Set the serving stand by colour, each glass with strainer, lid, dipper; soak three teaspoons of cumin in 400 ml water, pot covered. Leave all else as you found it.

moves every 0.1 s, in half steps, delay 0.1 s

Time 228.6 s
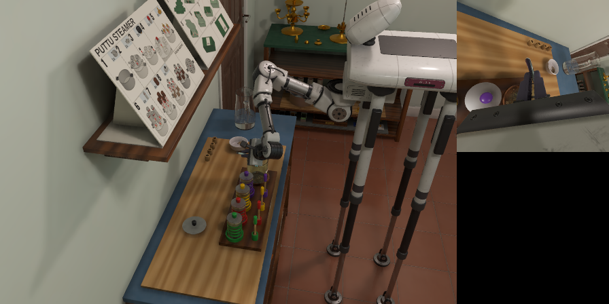C537 R508785623450552569516427566007e533710661

R503496499508500508500
R498476506502500501500e509478504
R495454517499496497500e522456529
R487450546495484491500e538448579
R478468577491474485500e544470635
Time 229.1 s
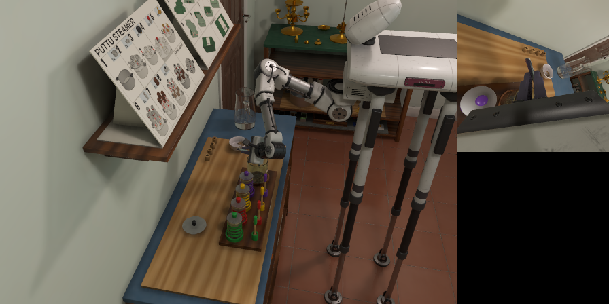C537 R508779625447549569516425565007e535707661

R469496598488468482500e547506668
R467522601488466482500e550546683
R468540599488464482500e564568676
R469548598488466482500e580578667
R470552596488466482500e597564644
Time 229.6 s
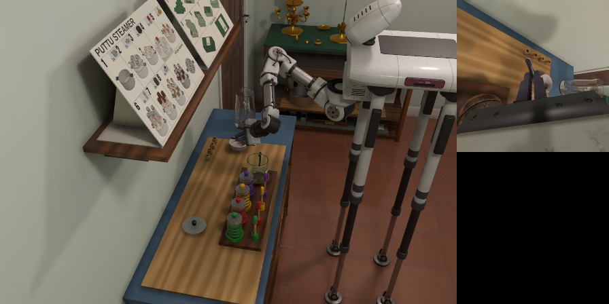C537 R500782650440564547484432571007e547710701

R473556593488466482500e608544618
R474558591490468483500e610530598
R474560591489470484500e606528578
R474564587490476487500e585530556
R478564577493482491500e561530539
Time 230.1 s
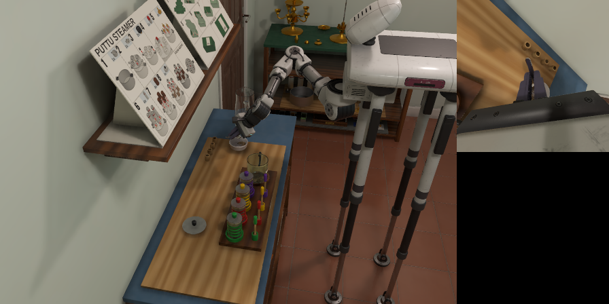C537 R494797674441577524454443569007e573722730

R485554555e534528523
R492542534e512524512
R496528514
R498516504
hold
